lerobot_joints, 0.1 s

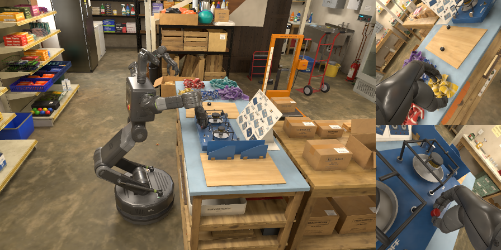R joints 130 49 -125 125 -91 105 -25, 380 -307 68, -1 0 -100, 3 -100 0, 15, tips 14 32 124, 24 62 125, 6 62 125, -10 43 56, -22 42 51. L joints 108 88 -65 110 113 -88 -11, 361 376 229, 0 0 -100, -76 65 0, 44, tips 15 -19 124, 23 -77 125, 6 -78 125, -10 -40 65, -22 -39 59. Torso joints 237. Base. Camera -267 -1750 962, 30 82 -49, 94 -33 3
{"right_j1.pos": 130.1, "right_j2.pos": 49.1, "right_j3.pos": -125.5, "right_j4.pos": 124.6, "right_j5.pos": -90.7, "right_j6.pos": 105.5, "right_j7.pos": -25.1, "right_grip.pos": 16, "right_thumb_x.pos": 14.0, "right_thumb_y.pos": 31.9, "right_thumb_z.pos": 123.6, "right_index_x.pos": 23.7, "right_index_y.pos": 62.4, "right_index_z.pos": 125.0, "right_middle_x.pos": 6.5, "right_middle_y.pos": 62.0, "right_middle_z.pos": 125.4, "right_ring_x.pos": -10.0, "right_ring_y.pos": 43.3, "right_ring_z.pos": 55.6, "right_little_x.pos": -22.1, "right_little_y.pos": 42.2, "right_little_z.pos": 51.0, "left_j1.pos": 108.0, "left_j2.pos": 87.8, "left_j3.pos": -65.3, "left_j4.pos": 110.4, "left_j5.pos": 113.0, "left_j6.pos": -88.4, "left_j7.pos": -10.5, "left_grip.pos": 46, "left_thumb_x.pos": 15.3, "left_thumb_y.pos": -18.5, "left_thumb_z.pos": 124.4, "left_index_x.pos": 23.3, "left_index_y.pos": -77.4, "left_index_z.pos": 125.3, "left_middle_x.pos": 6.3, "left_middle_y.pos": -78.0, "left_middle_z.pos": 125.0, "left_ring_x.pos": -9.6, "left_ring_y.pos": -40.3, "left_ring_z.pos": 65.1, "left_little_x.pos": -21.6, "left_little_y.pos": -39.0, "left_little_z.pos": 59.0, "t1.pos": 237.3, "forward.pos": 0.0, "left.pos": 0.0, "turn_left.pos": 0.0}

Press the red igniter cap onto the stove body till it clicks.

{"right_j1.pos": 130.2, "right_j2.pos": 49.2, "right_j3.pos": -125.5, "right_j4.pos": 124.6, "right_j5.pos": -90.8, "right_j6.pos": 105.5, "right_j7.pos": -25.3, "right_grip.pos": 18, "right_thumb_x.pos": 14.0, "right_thumb_y.pos": 29.9, "right_thumb_z.pos": 123.6, "right_index_x.pos": 22.6, "right_index_y.pos": 63.8, "right_index_z.pos": 125.0, "right_middle_x.pos": 6.5, "right_middle_y.pos": 63.4, "right_middle_z.pos": 125.3, "right_ring_x.pos": -10.3, "right_ring_y.pos": 42.7, "right_ring_z.pos": 55.7, "right_little_x.pos": -21.7, "right_little_y.pos": 42.3, "right_little_z.pos": 51.1, "left_j1.pos": 104.2, "left_j2.pos": 80.8, "left_j3.pos": -67.5, "left_j4.pos": 111.0, "left_j5.pos": 108.0, "left_j6.pos": -81.8, "left_j7.pos": -6.4, "left_grip.pos": 41, "left_thumb_x.pos": 15.5, "left_thumb_y.pos": -19.3, "left_thumb_z.pos": 124.3, "left_index_x.pos": 23.6, "left_index_y.pos": -75.6, "left_index_z.pos": 125.3, "left_middle_x.pos": 6.3, "left_middle_y.pos": -75.7, "left_middle_z.pos": 125.0, "left_ring_x.pos": -9.6, "left_ring_y.pos": -40.3, "left_ring_z.pos": 65.5, "left_little_x.pos": -21.3, "left_little_y.pos": -38.9, "left_little_z.pos": 59.4, "t1.pos": 237.2, "forward.pos": 0.0, "left.pos": 0.0, "turn_left.pos": 0.0}
